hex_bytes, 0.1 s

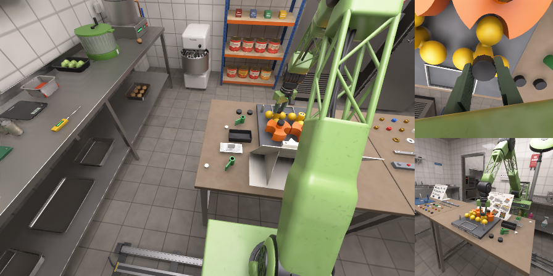R 412 662 756, 1 100 0, -94 1 -34, 34. Base. Camera 772, 0 77 64, 100 0 0

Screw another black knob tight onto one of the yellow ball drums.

8008008008008008007F7800800800
